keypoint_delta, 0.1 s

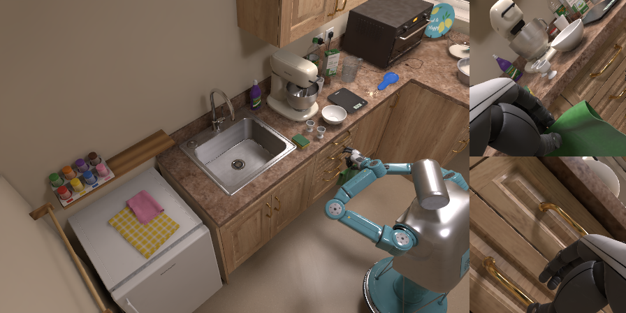R 633 1720 1482, -50 62 60, -40 -78 48, 30, tips 15 24 124, 21 69 126, 4 70 125. L 539 1426 1140, -12 97 23, 42 26 -87, 1, tips 16 -42 122, 21 -57 124, 5 -58 124. Base. Camera 2399, -5 75 66, 100 6 0

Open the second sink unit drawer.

R492509509501504498498496502t500500500i500500500m500500500 L500500500498499504502501496t502487495i499509497m500503499 B500500500
